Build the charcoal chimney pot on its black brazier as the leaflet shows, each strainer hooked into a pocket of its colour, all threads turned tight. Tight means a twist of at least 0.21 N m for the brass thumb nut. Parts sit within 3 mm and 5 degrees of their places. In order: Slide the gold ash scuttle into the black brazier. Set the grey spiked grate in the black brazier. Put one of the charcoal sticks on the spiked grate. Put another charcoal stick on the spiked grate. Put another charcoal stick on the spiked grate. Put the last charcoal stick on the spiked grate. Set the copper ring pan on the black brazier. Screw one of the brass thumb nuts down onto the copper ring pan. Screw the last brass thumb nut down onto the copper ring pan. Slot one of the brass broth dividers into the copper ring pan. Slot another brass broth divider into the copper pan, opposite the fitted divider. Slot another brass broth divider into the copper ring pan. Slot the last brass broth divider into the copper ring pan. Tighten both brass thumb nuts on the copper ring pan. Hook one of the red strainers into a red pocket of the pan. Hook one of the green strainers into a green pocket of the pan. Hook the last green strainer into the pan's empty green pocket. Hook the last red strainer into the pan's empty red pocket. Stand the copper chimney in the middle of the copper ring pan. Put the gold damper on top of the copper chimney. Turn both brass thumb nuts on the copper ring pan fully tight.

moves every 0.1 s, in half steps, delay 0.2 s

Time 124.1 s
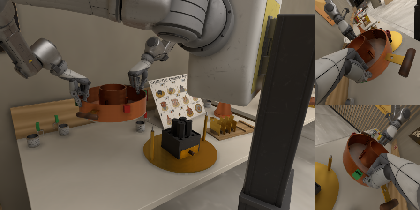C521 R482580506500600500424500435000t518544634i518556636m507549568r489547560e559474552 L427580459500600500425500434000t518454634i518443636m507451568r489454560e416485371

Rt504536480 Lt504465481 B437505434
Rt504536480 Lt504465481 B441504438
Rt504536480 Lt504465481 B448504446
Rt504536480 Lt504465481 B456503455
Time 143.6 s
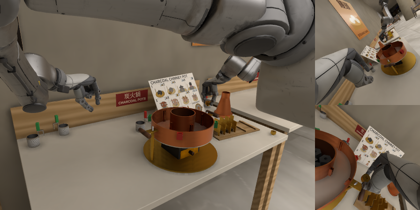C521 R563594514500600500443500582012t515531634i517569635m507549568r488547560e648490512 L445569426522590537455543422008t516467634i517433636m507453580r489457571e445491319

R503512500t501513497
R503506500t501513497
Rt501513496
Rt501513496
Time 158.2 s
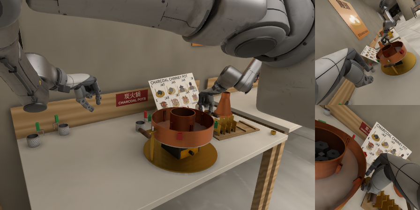C521 R560605510500600500442500582016t515527635i517571635m507547580r489544571e641502513 L445569426522591537455542422008t516467634i517433636m507453580r489457571e445491319

R512502553t499498500i499491499
R470500535i500493499e462494506
R446498498i500498500e440504509
R458496462i500501500e452510506
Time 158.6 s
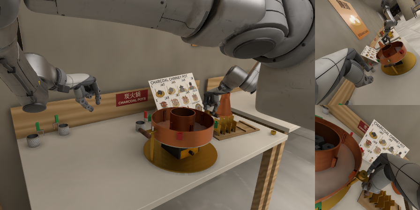C521 R566606514500600500442500582014t515530634i516573635m507547580r489544571e648501512 L445569426521591537455542422008t516467634i517433636m507453580r489457571e445491319

R494498442t502511499i500501500e486514502
R531498461t502512499
R552500498t501505500
R549500518t500501500
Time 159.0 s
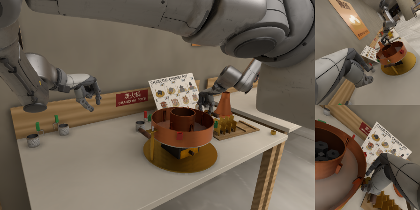C521 R560605510500600500442500582017t515526634i516572635m507547581r489544571e642502513 L445569426522591537455542422008t516467634i517433636m507453580r489457571e445491319

R533500513t500498500i499491499
R514500501i500489498
Ri501491498
Ri501491498
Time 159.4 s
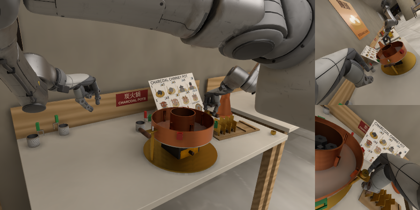C521 R567605511500600501442500582015t515531634i516577636m507547580r489544571e649501512 L445569426522591537455542422008t516467634i517433636m507453580r489457571e445491319

R491498508 Le495496509
R475498532i501491499
R462498529
R456502501i500501500
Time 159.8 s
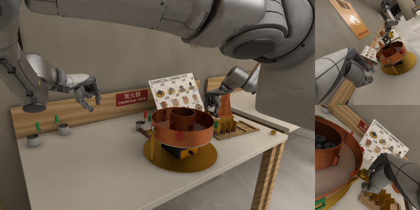C521 R567606512500600500443500582014t515529634i516572635m507547580r489544571e649501512 L445569426522591537455542422008t516467634i517433636m507453580r489457571e445491319

R468496470i500505501e466508504
R498496448t502511499e486508502
R529498462t502512499
R546498496t501504499
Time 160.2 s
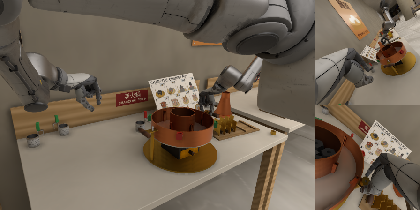C521 R560606513500600500442500582021t514521635i517568635m507547581r489544571e642501513 L445569426521591537455542422008t516467634i517433636m507453580r489457571e445491320

R538500529t500499500i499497499
R511502551i499492498
R476500537i499492498e468496505
R453498502i500498500e447500507
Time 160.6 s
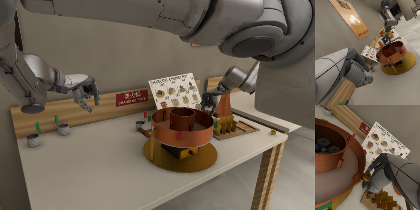C521 R564605511500600501442500581015t515531634i517577636m507547581r489544571e647501512 L444569425522590537455543421008t516467634i517433636m507453580r489457571e445491319

R466498469e464506505
R498496448t502510499i500501501e487514500
R528498461t502513498e517506498
R548496497t501504500
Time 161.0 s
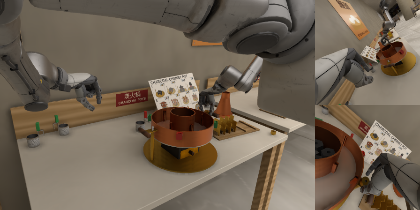C521 R561606514501600500442500582024t513519635i516571635m507547580r489544571e642501513 L445569426521591537455542422008t516467634i517433636m507453580r489457571e445491320

R539504528t500500501
R511504551t500498500i499492498
R475500536i500492498
R454498500i500498499e449502506
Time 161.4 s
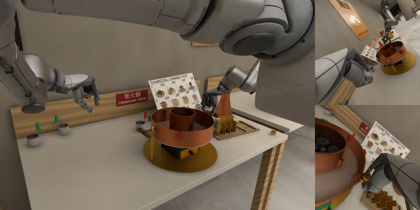C521 R565606511500600501442499581015t515531634i516578637m507547581r489544571e647501512 L444569425522590537455543422008t516467634i517433636m507453580r489457571e445490319

R469496478500494500500e466502504
R498496476502484501500t502510499e506500499
R518496486502474501500t503514499i500501501e528492497
R519496495500466500500t502511499
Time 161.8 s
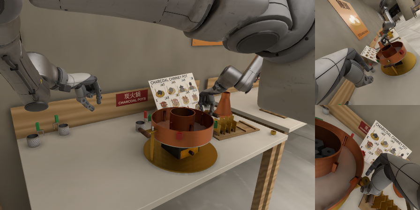C521 R561606514501600500442500581024t513519635i516571635m507547580r489544571e642501513 L445569426521591537455542422008t516467634i517433636m507453580r489457571e445490320

R510498500500466500500t502509499
R506498502499472502500
R502498501499482502500
Rt501504499i500499499
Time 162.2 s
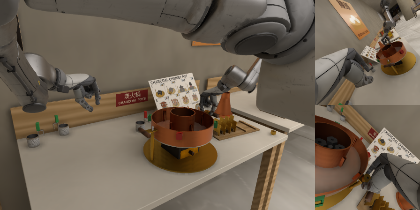C521 R562606511501600501425500566014t515530634i517573636m507547580r489544571e647499512 L445569426522590537455543422008t516467634i517433636m507453580r489457571e445490319

hold
Rt501503499
hold
hold
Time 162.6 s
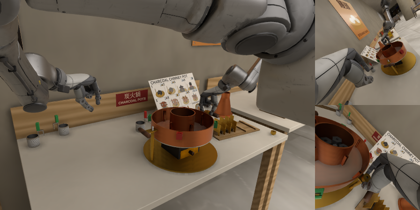C521 R562606512500600500420500560013t515531634i517572636m507547581r489544571e649499512 L445569426522591537455542422008t516467634i517433636m507453580r489457571e445490320

Rt500501500i499498500
Ri500496500
Ri500499500
Rt501516496i502488497m500500498r500500499
Rt503531489i504474490m500500496r500500497
Rt505541482i506464483
R502498501500504500500t505539482m500500496r500500497
R502498501500510500500t505540482i507464483m500500497r500500497
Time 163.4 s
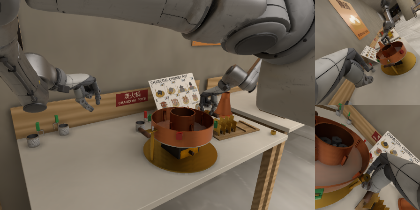C521 R562606512500600500420500560010t515532634i517569635m507547578r489544570e649499512 L445569426522591537455542422008t516467634i517433636m507453580r489457571e445490319

R501498498500518500500t505540482m500500497r500500497
R501498498500526500500t505540482m500500497r500500497
R500498500500530500500t505540481m500500497r500500497e476508504
R503498500500530500500t505541481m500500497r500501497
